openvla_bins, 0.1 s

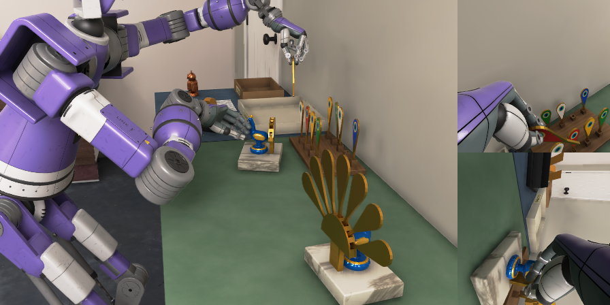R 38 -48 1369, 85 51 13, 10 -40 91, 4, tips 15 37 124, 21 56 125, 4 57 126, -12 57 122. L 200 -281 1494, 4 100 0, -100 4 8, 0, tips 15 -37 125, 24 -50 126, 6 -54 125, -10 -43 56. Base. Camera 1371, -2 -93 -36

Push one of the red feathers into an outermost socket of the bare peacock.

136 129 123 143 143 143 11 128 128 128 128 128 128 128 128 128 128 128 128 122 140 134 116 131 129 0 128 128 128 128 128 128 128 128 128 128 128 128 128 128 128
